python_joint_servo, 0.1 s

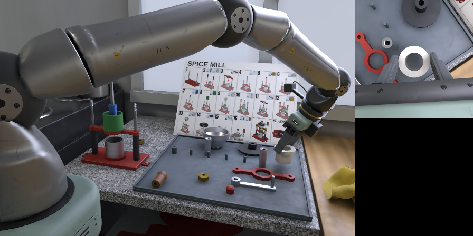R joints 45 69 0 50 28 70 64, 587 -411 74, 24 39 -89, 86 -51 0, 57. Torso joints 563. Camera -289 -352 414, 91 27 -30, 29 -96 1
arm.servo_j([0.794, 1.204, 0.008, 0.875, 0.485, 1.228, 1.110])
arm.gripper.move(0.057)
torso.move(0.563)

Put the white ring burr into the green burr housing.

arm.servo_j([0.784, 1.103, 0.008, 0.951, 0.480, 1.253, 1.116])
arm.gripper.move(0.047)
